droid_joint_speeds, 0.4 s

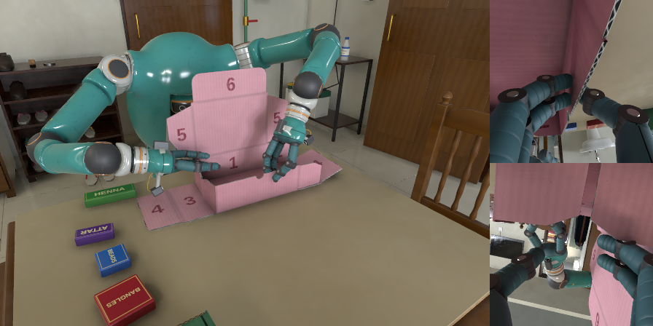R joints 67 58 -21 91 -52 63 11, 565 -102 111, 4 97 -25, -97 -1 -23, 56, tips 0 -37 145, 12 35 147, -12 36 147. L joints 133 59 -104 87 -58 43 48, 635 45 76, 21 -49 -84, 98 11 18, 0, tips 0 9 144, 12 -6 145, -12 -5 145. Torso joints 317. Base. Camera 1234 -332 475, -80 39 -46, 44 90 0

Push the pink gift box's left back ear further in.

[0.15, -0.03, -0.18, -0.25, 0.13, 0.17, 0.40, 0.54, 0.000, 0.000, 0.000, 0.000, 0.003, -0.002, 0.000, 0.000, 0.000, 0.00, 0.00, 0.00, 0.00, 0.00, 0.00, 0.00, 1.00, 0.000, 0.000, 0.000, 0.000, 0.000, 0.000, 0.000, 0.000, 0.000, 0.000, 0.000, 0.000, 0.000]
